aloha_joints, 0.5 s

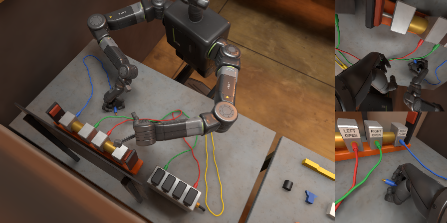R joints 92 27 -93 109 -141 82 -55, 549 -24 846, 21 37 -90, 87 -49 0, 15, tips 17 26 106, 17 68 107, 6 44 74, -10 41 65, -22 39 60. L joints 108 37 -88 67 -52 98 -74, 536 140 1001, -36 -86 -35, -3 -36 93, 14, tips 17 -26 107, 18 -68 108, 6 -43 74, -10 -41 66, -21 -39 60. Torso joints 197. Base. Camera 748 528 1943, -32 -30 -90, -72 69 2
[1.884, 0.653, -1.544, 1.167, -0.916, 1.711, -1.285, 0.15, 0.017, -0.026, 0.107, 0.018, -0.068, 0.108, 0.006, -0.043, 0.074, -0.010, -0.041, 0.066, -0.021, -0.039, 0.060, 1.608, 0.474, -1.618, 1.908, -2.453, 1.433, -0.962, 0.15, 0.017, 0.026, 0.106, 0.017, 0.068, 0.107, 0.006, 0.044, 0.074, -0.010, 0.041, 0.065, -0.022, 0.039, 0.060, 0.197, 0.000, 0.000, 0.000]

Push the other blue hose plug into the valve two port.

[1.884, 0.651, -1.544, 1.165, -0.916, 1.713, -1.286, 0.15, 0.017, -0.026, 0.107, 0.018, -0.068, 0.107, 0.006, -0.044, 0.073, -0.010, -0.041, 0.066, -0.021, -0.039, 0.060, 1.605, 0.473, -1.621, 1.905, -2.454, 1.431, -0.961, 0.06, 0.018, 0.031, 0.106, 0.019, 0.060, 0.108, 0.006, 0.044, 0.075, -0.010, 0.041, 0.065, -0.021, 0.040, 0.059, 0.197, 0.000, 0.000, 0.000]
